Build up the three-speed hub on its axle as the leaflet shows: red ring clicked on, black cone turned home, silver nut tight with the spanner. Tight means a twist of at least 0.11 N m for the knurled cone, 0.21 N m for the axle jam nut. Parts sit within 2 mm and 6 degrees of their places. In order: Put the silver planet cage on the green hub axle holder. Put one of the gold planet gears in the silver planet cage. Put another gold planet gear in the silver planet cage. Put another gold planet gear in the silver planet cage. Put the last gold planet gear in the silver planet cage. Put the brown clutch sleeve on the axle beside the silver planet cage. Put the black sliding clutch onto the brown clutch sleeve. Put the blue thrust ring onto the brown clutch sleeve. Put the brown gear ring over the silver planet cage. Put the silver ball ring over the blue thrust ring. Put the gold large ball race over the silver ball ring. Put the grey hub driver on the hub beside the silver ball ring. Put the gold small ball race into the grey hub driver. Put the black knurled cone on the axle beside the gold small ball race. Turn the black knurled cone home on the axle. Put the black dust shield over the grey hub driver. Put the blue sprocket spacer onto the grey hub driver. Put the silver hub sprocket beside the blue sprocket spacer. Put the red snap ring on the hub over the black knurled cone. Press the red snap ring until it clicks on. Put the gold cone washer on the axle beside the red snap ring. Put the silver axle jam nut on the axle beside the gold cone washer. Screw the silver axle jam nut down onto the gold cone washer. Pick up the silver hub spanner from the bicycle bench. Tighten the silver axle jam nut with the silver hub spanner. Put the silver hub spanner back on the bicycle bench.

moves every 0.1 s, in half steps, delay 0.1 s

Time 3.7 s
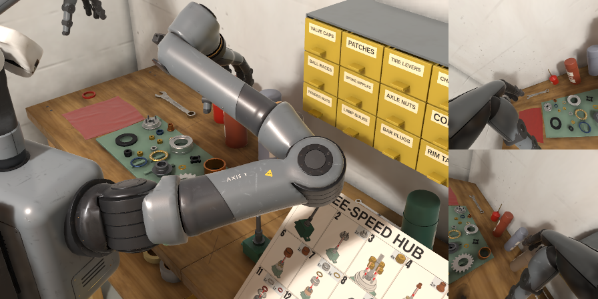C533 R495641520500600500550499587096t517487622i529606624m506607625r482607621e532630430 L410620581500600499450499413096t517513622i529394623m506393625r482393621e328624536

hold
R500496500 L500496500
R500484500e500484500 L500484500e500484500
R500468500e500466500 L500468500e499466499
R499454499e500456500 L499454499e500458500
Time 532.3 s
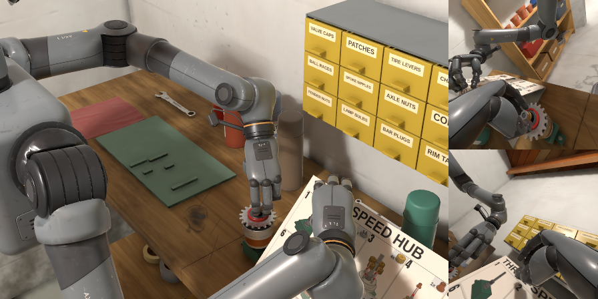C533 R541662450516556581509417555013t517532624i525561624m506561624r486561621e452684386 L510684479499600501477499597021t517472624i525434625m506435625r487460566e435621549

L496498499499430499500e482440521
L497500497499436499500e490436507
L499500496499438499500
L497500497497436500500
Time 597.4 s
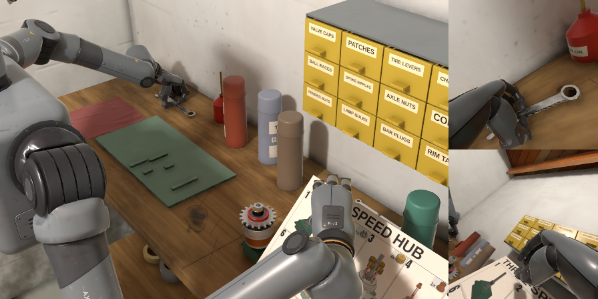C533 R541662450516556581509417555013t517532624i525561624m506561624r486561621e452684386 L451720654500600500434500425005t518470607i525442608m506456572r487460564e380630578

Lt500496499m500500497r500500497
hold
Lm500500497r500500497
L499500501
L499498501
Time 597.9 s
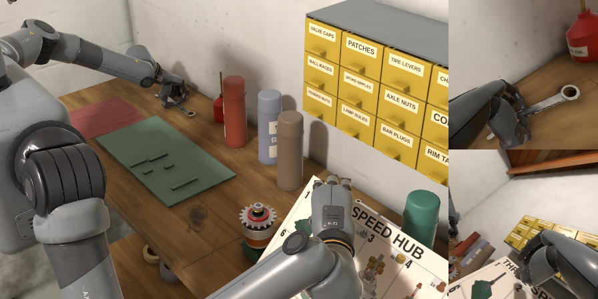C533 R541662450516556581509417555013t517532624i525561624m506561624r486561621e452684386 L451720654500600500434500425005t517470607i525442608m506456568r487460560e380629578

Lt501495499i500505498m500500497r500499498
L500496500
L500494500
L501494499t501497499i500504498m500499500r500498500
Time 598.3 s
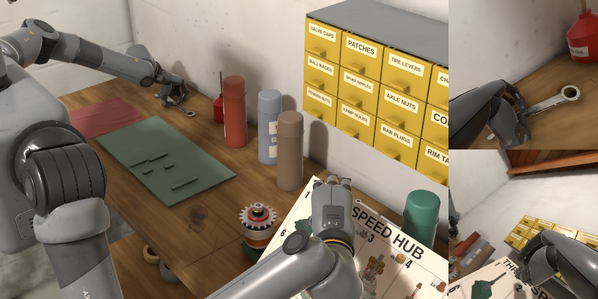C533 R541662450516556581509417556013t517532624i525561624m506561624r486561621e452684386 L451719655500600500434500425004t517469607i525442609m506456565r487459557e380629579

L501492499
L500490500t501496498m500500502r500499502
L499488501t501494498i500505498m500500501r500500501
L500484500
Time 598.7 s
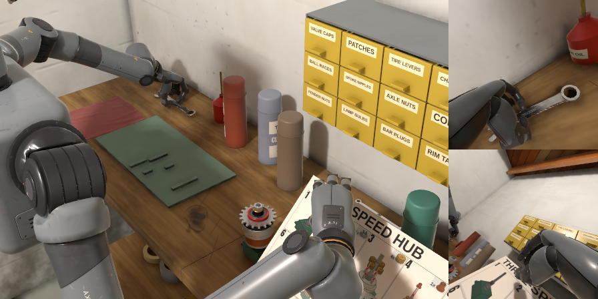C533 R541662450516556581509417556013t517532624i525561624m506561624r486561621e452684386 L451718654500600500434500425005t517470608i525442609m506455565r486457557e379628579

L500482500m500500498r500500499
L500486500
L500492500
hold
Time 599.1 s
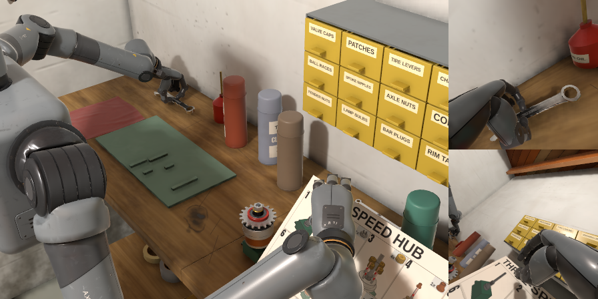C533 R541662450516556581509417556013t517532624i525561624m506561624r486561621e452684386 L451715655500600500434500425004t517470608i525443609m506455564r486458557e378626579

hold
hold
L500476500
L500456497
L500444494e480462503
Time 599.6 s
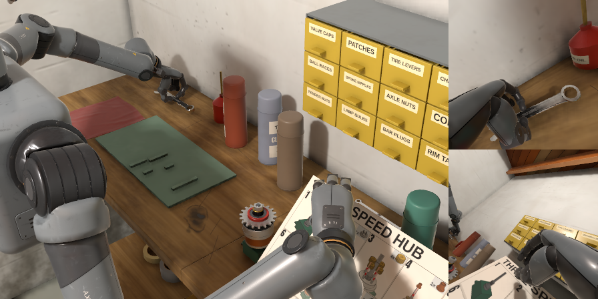C533 R541662450516556581509417556013t517532624i525561624m506561624r486561621e452684386 L451713655500600500434500425004t517470608i525443609m506456564r486458557e377625579

L500446486500502500500e480458503
L506444475500508500500e472462500
L508446458500518503500e465462496
L514448432501526504500
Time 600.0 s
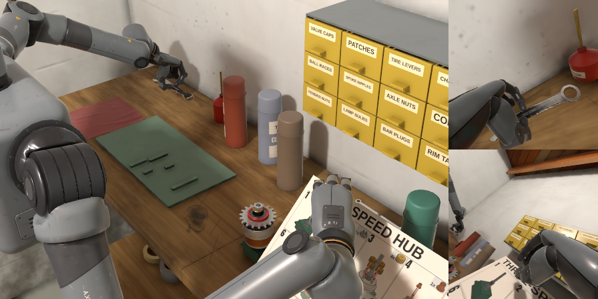C533 R541662450516556581509417556013t517532624i525561624m506561624r486561621e452684386 L451701652500600500432500427004t517470608i525443609m506456564r486458557e372617580

L518450411500532506500
L521452402499536504500
L520454401499536504500
L521454400500536506500
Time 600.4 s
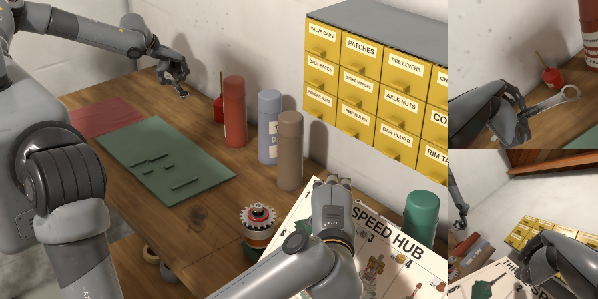C533 R541661450516556581509417555013t517532624i525561624m506561624r486561621e452684386 L454690635497600501417499444004t517470608i525443609m506456564r486458557e363609578

L522454401500536506500
L520458401499536504500
L521458400499536504500
L521466400500536506500e494478494
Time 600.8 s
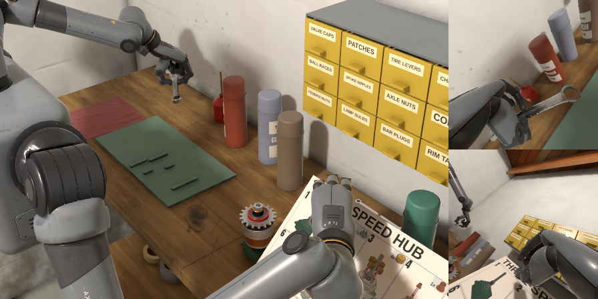C533 R541662450516556581509417556013t517532624i525561624m506561624r486561621e452684386 L458680613495600503405496468004t517470608i525443609m506456564r486458557e357604576

L522472401500536506500
L520480404499534504500
L520488407499532504500
L520494407500530506500
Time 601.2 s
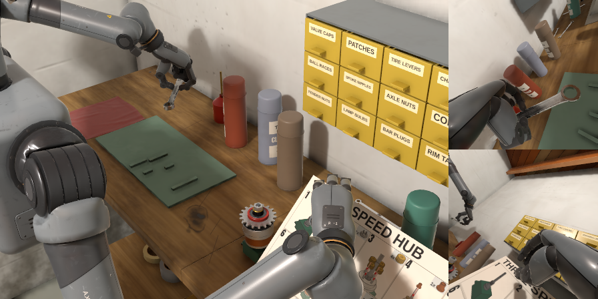C533 R541662450516556581509417556013t517532624i525561624m506561624r486561621e452684386 L462674592493600506400493494004t517470608i525443609m506456564r486458557e356600575

L518500408500530506500
L520500407499530504500
L521498408500530503500
L520500409500530503500e535498507
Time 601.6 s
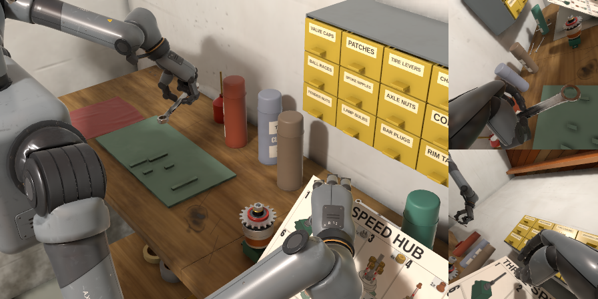C533 R541662450516556581509417556013t517532624i525561624m506561624r486561621e452684386 L466674571491599508402489517004t517470608i525443609m506456564r486458557e360601576

L517500409499530504500e538496507
L518500408500530506500e545502508
L518500408501530504500e550502507
L520498409500530503500
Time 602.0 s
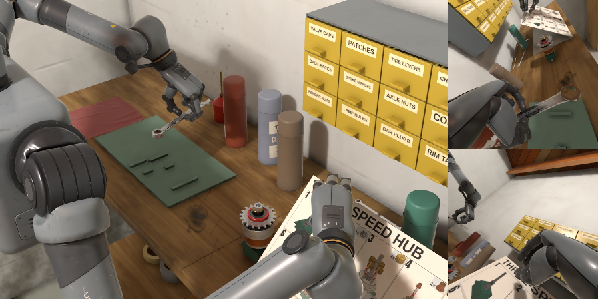C533 R541661450516556581509417556013t517532624i525561624m506561624r486561621e452684386 L469674551490599511409486539004t517469608i525443609m506456564r486458557e368601578

L518498408500530503500
L518498408500530503500
L517500409500528503500
L517500409500528503500
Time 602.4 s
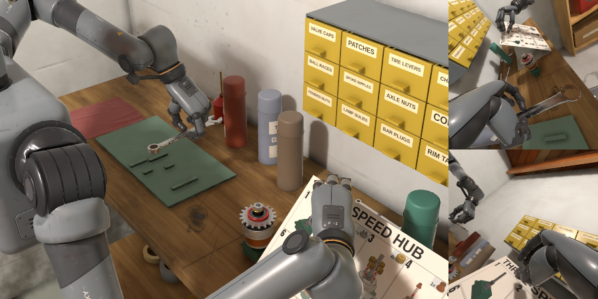C533 R541662450516556581509417556013t517532624i525561624m506561624r486561621e452684386 L473673531490599514421484559004t517469608i525443609m506456564r486458557e381602578

L518500408501530504500
L520498409501530504500e579500483
L520498409500530503500e581500476
L517500409499530504500e579502472
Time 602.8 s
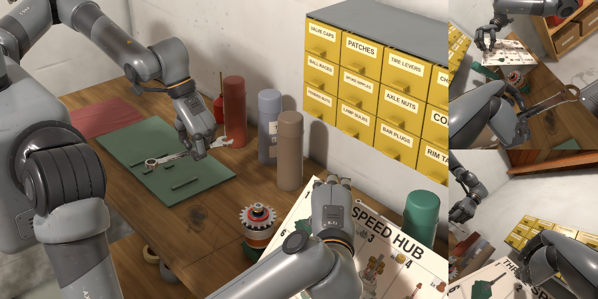C533 R541662450516556581509417556013t517532624i525561624m506561624r486561621e452684386 L477674511491598517436481575004t517469608i525443609m506456564r486458557e398603576

L515498408500530503500
L517498409500530503500
L518500411500530503500
L517502412500528503500
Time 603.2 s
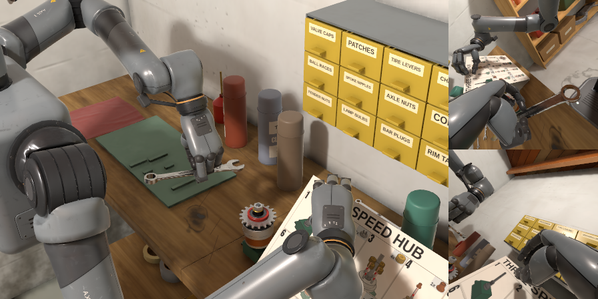C533 R541662450516556581509417556013t517532624i525561624m506561624r486561621e452684386 L480674491492598519456479587004t517469608i525443609m506456564r486458557e415604568

L515506417500526503500
L513514433500518503500e552506453
L508520452500510500500t501493497i500504499r500500499
L506526466
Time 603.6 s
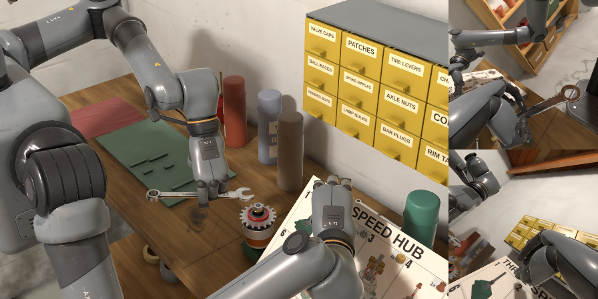C533 R541662450516556581509417556013t517532624i525561624m506561624r486561621e452684386 L483675473493597521473477594004t517469608i525443609m506456564r486458557e429607556

L506530472
L504530479
L504524482
L503512489
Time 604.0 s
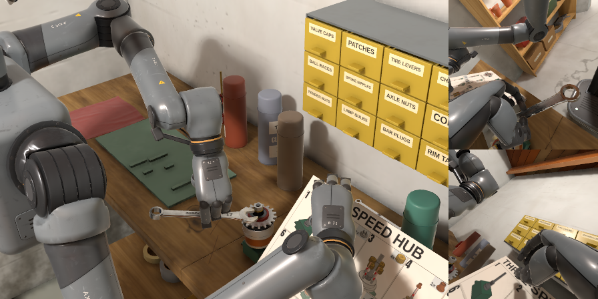C533 R541662450516556581509417556013t517532624i525561624m506561624r486561621e452684386 L485682467494597522475478594004t517469608i525442610m506456564r486458556e434610551

L500504497
hold
hold
hold
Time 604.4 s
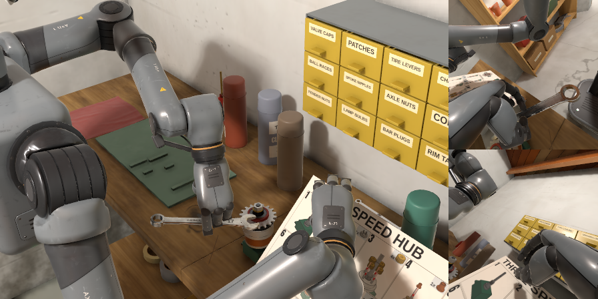C533 R541662450516556581509417556013t517532624i525561624m506561624r486561621e452684386 L485684465494598521475478594004t517469608i525442610m506456564r486458556e435611550

hold
L494500511500500497500
L490502527500500494500
L489502534500500492500
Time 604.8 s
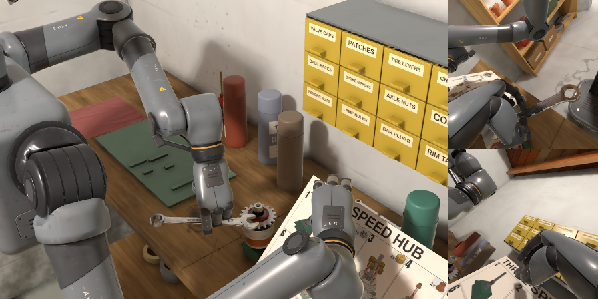C533 R541662450516556581509417555013t517532624i525561624m506561624r486561621e452684386 L485684466495598521475478594004t517469608i525442610m506456564r486458556e434611551

L487502533500500492500
L489502528500500492500
L493502521500500494500
L496500510
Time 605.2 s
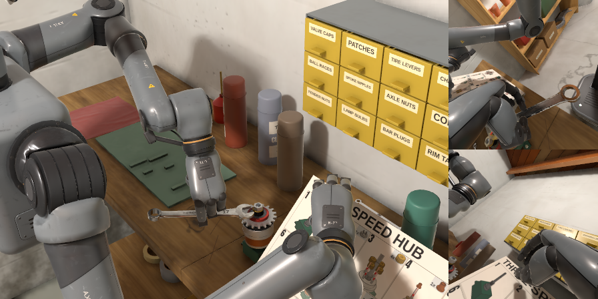C533 R541662450516556581509417556013t517532624i525561624m506561624r486561621e452684386 L483684473501598521473480594004t517469608i525442610m506456564r486458556e428610558

hold
hold
hold
hold
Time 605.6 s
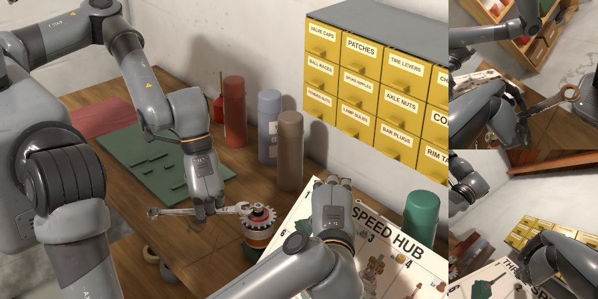C533 R541662450516556581509417555013t517532624i525561624m506561624r486561621e452684386 L482685474502598521473480594004t517469608i525442610m506456564r486458556e427610559

L503500508499504499500
L507502516496508496500
L509502511
L507500504
L504498501500502500500
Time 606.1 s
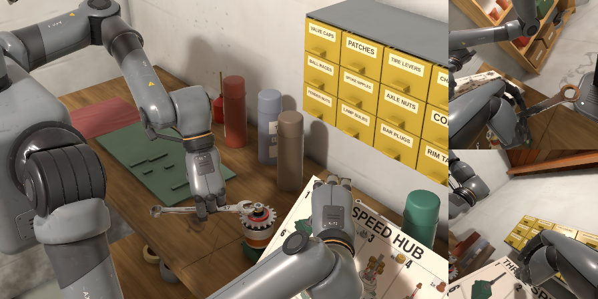C533 R541662450516556581509417556013t517532624i525561624m506561624r486561621e452684386 L484685476504598519476482595004t517469608i525442610m506456564r486458556e426611560

L503498500500504500500
L501498499500498500500e501494499
L501500499500492500500e501492499
L501500501500502500500e501494499
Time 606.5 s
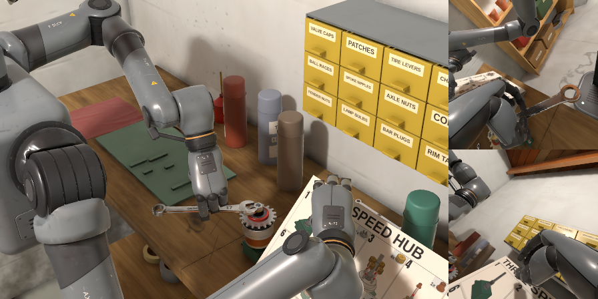C533 R541662450516556581509417555013t517532624i525561624m506561624r486561621e452684386 L484685476504598519476483596004t517469608i525442610m506456564r486458556e426611560

L501498504500510500500
L503498500501500499500
L506498494501488499500
L504498501500500500500
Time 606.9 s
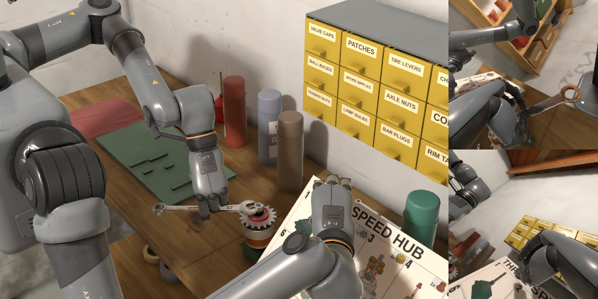C533 R541662450516556581509417556013t517532624i525561624m506561624r486561621e452684386 L485685477505598519477482596004t517469608i525442610m506456564r486458556e427610560

L503500511500514500500
L503500506500504500500
L504498493500488500500
L503498494500492500500
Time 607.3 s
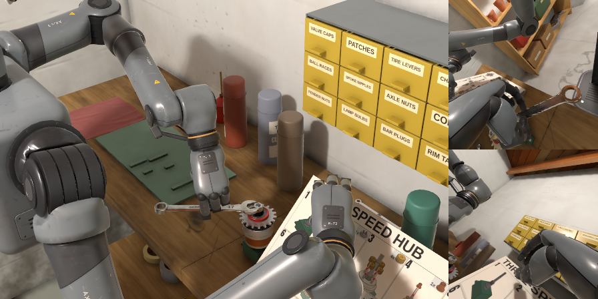C533 R541662450516556581509417556013t517532624i525561624m506561624r486561621e452684386 L486685477505598519478482596004t517469608i525442610m506456564r486458556e427611560

L501500501500502500500
L500500503500504500500
hold
hold
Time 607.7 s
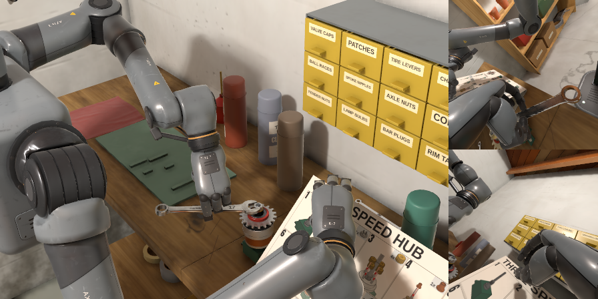C533 R541662450516556581509417555013t517532624i525561624m506561624r486561621e452684386 L486685477505598519476482596004t517469608i525442610m506456564r486458556e427611559

hold
hold
L500498506500506500500
L501500510500510500500
L506500500500496500500
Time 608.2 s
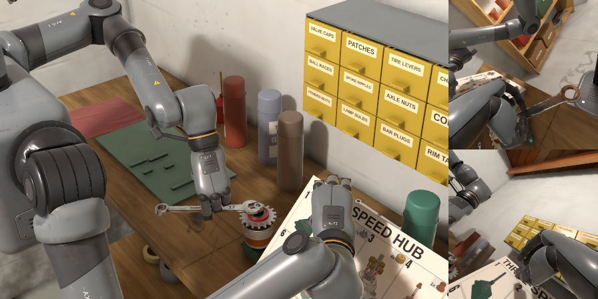C533 R541662450516556581509417555013t517532624i525561624m506561624r486561621e452684386 L486685477505598519478482596004t517469608i525442610m506456564r486458556e427611560

L507500490500484500500e508492491
L507498499500496500500e503494497
L504500510500512500500e497500503
L503500506500504500500e499500501
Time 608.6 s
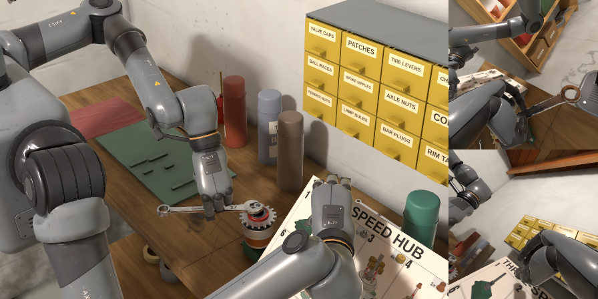C533 R541662450516556581509417556013t517532624i525561624m506561624r486561621e452684386 L487685477505598519476482595003t517469608i525442610m506456564r486458556e427610559

L503498494500488500500e504496496
L506498497500494500500
L504500507500508500500
L503500506t502495497i500506497
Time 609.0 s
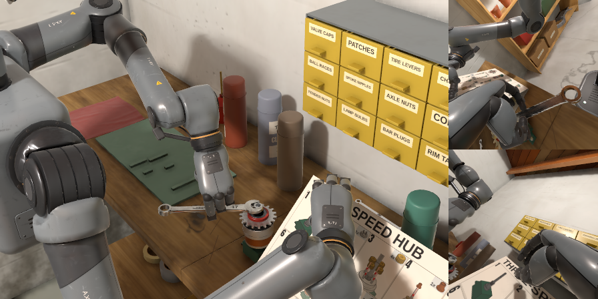C533 R540662450516556581509417556013t517532624i525561624m506561624r486561621e452684386 L488685477504598519475482595003t517469608i525442610m506456564r486458556e428610558

L503498500500498500500
hold
hold
hold
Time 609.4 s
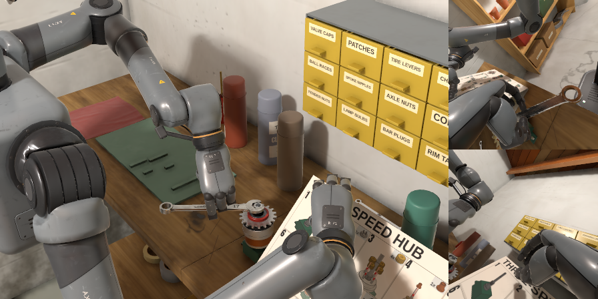C533 R540661450516556581509417556013t517532624i525561624m506561624r486561621e452684386 L488685478505598519477482596004t517469608i525442610m506456564r486458556e428610559

hold
hold
hold
L499500507500508500500
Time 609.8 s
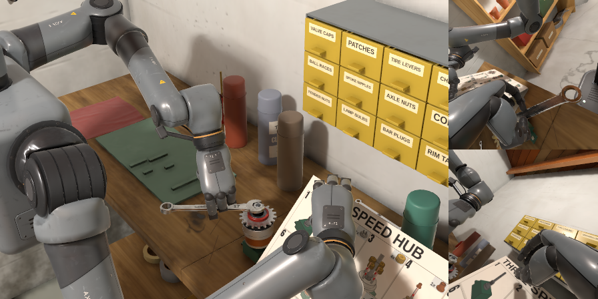C533 R541662450516556581509417556013t517532624i525561624m506561624r486561621e452684386 L488685478505598519477482596004t517469608i525442610m506456564r486458556e428610558

L499500513500516500500
L500500517500520500500
L500500520500520500500
L501500518500520500500
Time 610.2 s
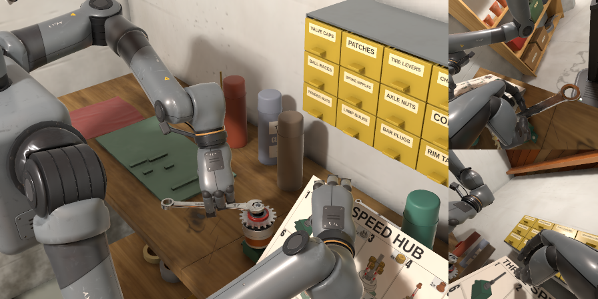C533 R541662450516556581509417555013t517532624i525561624m506561624r486561621e452684386 L488685480507598518488482598004t517469608i525442610m506456564r486458556e427611559

L501500518500520500500
L501500518501520501500
L503500517501520501500
L503500517500520500500e501500499
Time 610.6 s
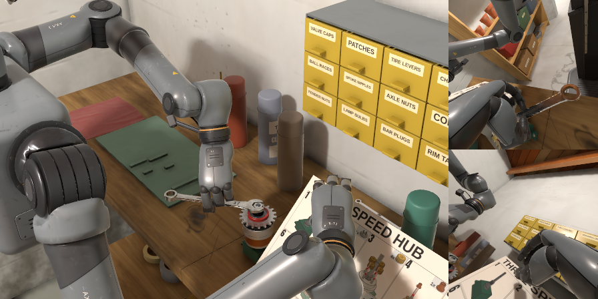C533 R541662450516556581509417555013t517532624i525561624m506561624r486561621e452684386 L489685483510598517503482598004t517469608i525442610m506456564r486458556e427613560

L504498518500518500500
L506498520500518500500
L504500518500518500500
L504500513500512500500
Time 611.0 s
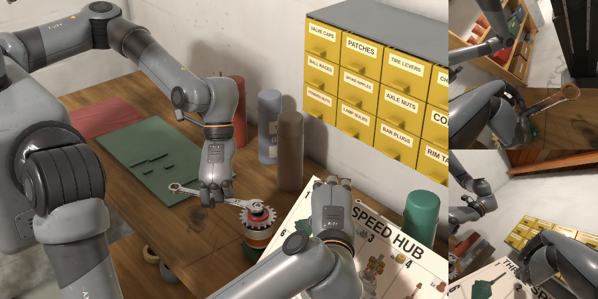C533 R541662450516556581509417555013t517532624i525561624m506561624r486561621e452684386 L490685486512598515517483597004t517469608i525442610m506456564r486458556e427614559

hold
hold
L501500504503498500500
L500500503503494500500
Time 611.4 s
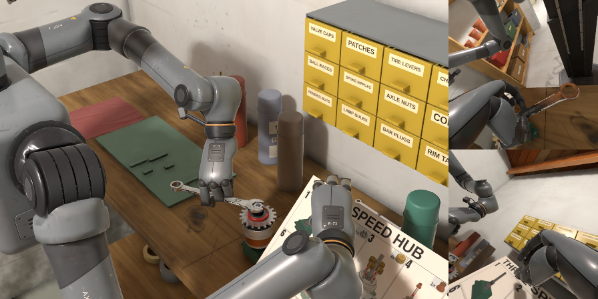C533 R540662450516556581509417555013t517532624i525561624m506561624r486561621e452684386 L490685486513598515521483596004t517469608i525442610m506456564r486458556e427614559

L500500500500492500500
L499500499500492500500
L499500499500494500500
L499500496500494500500
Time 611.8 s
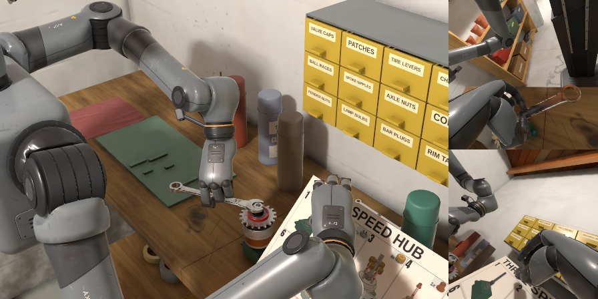C533 R541662450516556581509417556013t517532624i525561624m506561624r486561621e452684386 L490685486512598516516482597004t517469608i525442610m506456564r486458556e427614559

L499500496500494500500
hold
L499498499
hold
hold
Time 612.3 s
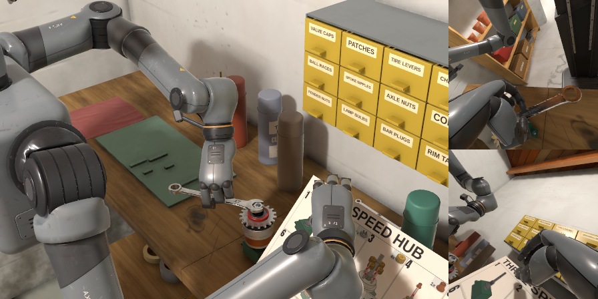C533 R541662450516556581509417556013t517532624i525561624m506561624r486561621e452684386 L490685485511598517513482598004t517469608i525442610m506456564r486458556e427614559

hold
L497498500
L494500500
L494500500
L494500500
L494498500
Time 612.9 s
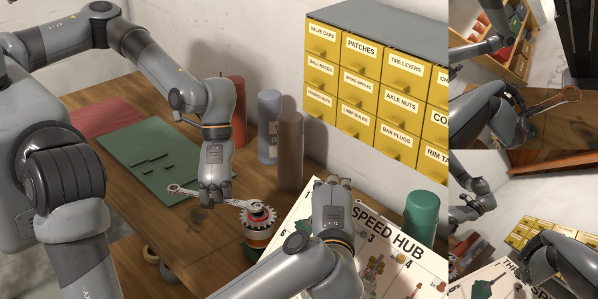C533 R541662450516556581509417556013t517532624i525561624m506561624r486561621e452684386 L489685485511598517513482598004t517469608i525442610m506456564r486458556e427614560

L496498501
hold
hold
hold
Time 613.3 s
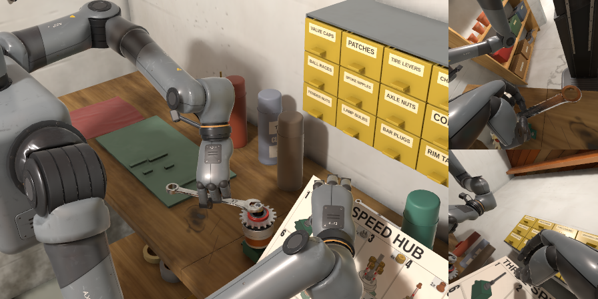C533 R541662450516556581509417556013t517532624i525561624m506561624r486561621e452684386 L488685486511598517513482598004t517469608i525442610m506456564r486458556e426613560

L497500500
L494500500
L490498501
L487498501
L486500503
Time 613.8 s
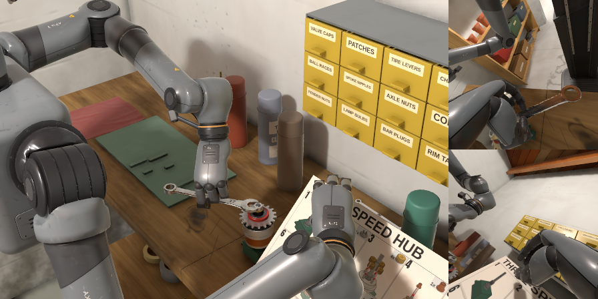C533 R541662450516556581509417555013t517532624i525561624m506561624r486561621e452684386 L487685486511598517513482598004t517469608i525442610m506456564r486458556e425613561

L484500501
L483500500
L484498501500498500500
L490498501
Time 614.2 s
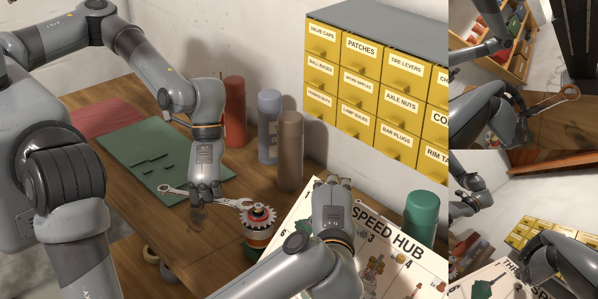C533 R541662450516556581509417556013t517532624i525561624m506561624r486561621e452684386 L483685486511598517513482598004t517469608i525442610m506456564r486458556e424613562

hold
hold
hold
R507486490t500494500i501506500m500505500r499506500 L499478504e494482503
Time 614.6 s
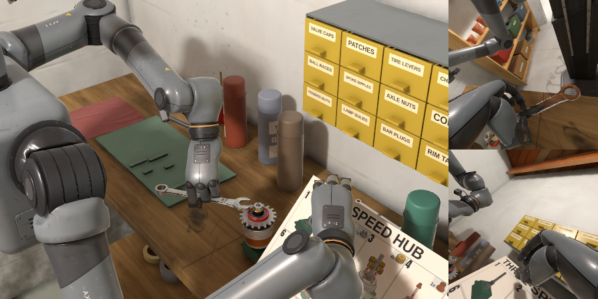C533 R541662450516556581509417556013t517532624i525561624m506561624r486561621e452684386 L483685486511598517512482598004t517469608i525442610m506456564r486458556e423613563

R514474480t500489500i501511500m500511500r499510500 L496460513
R518468476t500484500i501515500m500515500r499512500 L493462530499488499500
R518466476t500488500r499511500 L490474550499476499500t502495498i500506496
R517468477r499508500 L485488567499472499500
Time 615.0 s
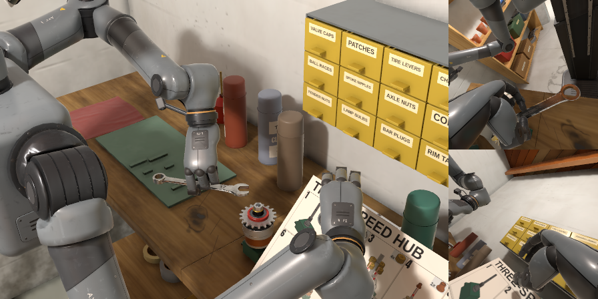C533 R544656446516556581509417555036t517520624i526573625m506573624r485572621e456684384 L482679491511598517506483598004t517469608i525442610m506456564r486458556e419609566

R517468477 L483496574497470497500
R515472479m500501500 L483500574496468499500e432490531
R513480484 L485498572496470499500e436488524
R507490490 L485498572499470499500e434488521
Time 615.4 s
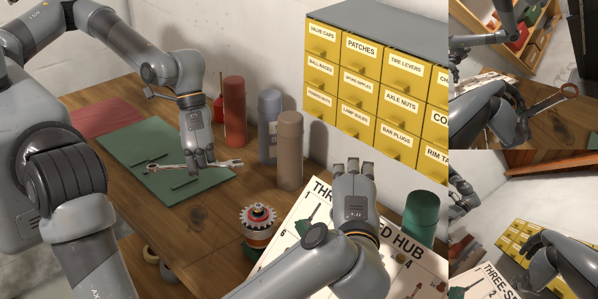C533 R548650441516556581509417555045t517516624i526577625m506577624r485578621e461680382 L479678507508598517483485597004t518470608i525443608m506456564r486458556e405607573

R501496496 L485500572499470499500
L486500574499470499500
L485500575499470499500
L483498574497470497500
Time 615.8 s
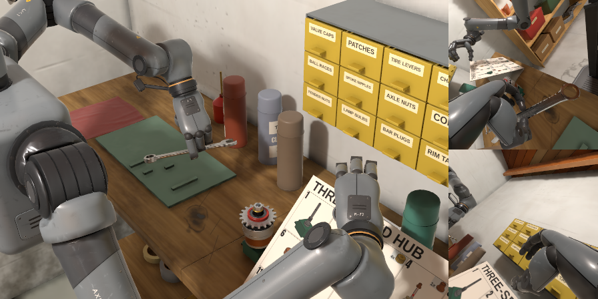C533 R548649440516556581509417555045t516516624i526577625m506578624r485578621e462680382 L476678523506598517461487591004t518470608i525444608m506456564r486458556e391605578

L485498572497470497500
L485498572499470499500
L485498572499470499500t501493497i500504498e448488499
L485498572499470499500e453486496
